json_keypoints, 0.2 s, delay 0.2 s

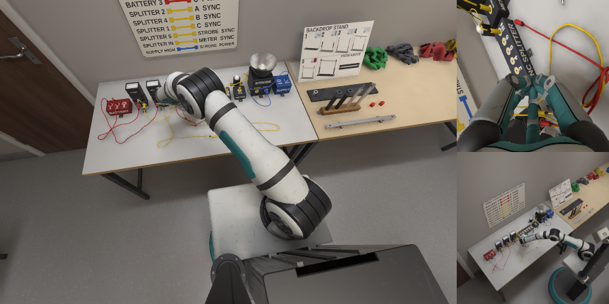R 726 238 855, 46 -47 -75, 10 87 -48, 8, tips 0 -12 147, 10 -3 148, 7 10 148, -7 10 148, -10 -3 148. Base. Camera 5 179 1659, 44 -8 -90, -17 -99 0
{"arm": {"points": [670.9, 294.1, 945.2, 724.9, 225.9, 861.4, 727.7, 249.9, 848.2], "thumb": [0.0, -12.0, 147.5], "index": [10.1, -3.2, 148.1], "middle": [6.9, 9.6, 148.1], "ring": [-6.6, 9.6, 147.9], "little": [-10.1, -3.2, 148.5]}, "base": [0.0, 0.0, 0.000]}

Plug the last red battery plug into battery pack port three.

{"arm": {"points": [706.5, 222.8, 949.8, 727.4, 170.5, 843.4, 736.0, 187.9, 838.4], "thumb": [0.0, -5.0, 146.5], "index": [-0.4, -0.2, 147.1], "middle": [-0.5, -0.7, 147.6], "ring": [-0.4, 0.4, 146.8], "little": [0.7, -0.1, 147.1]}, "base": [-0.1, 0.0, 0.000]}
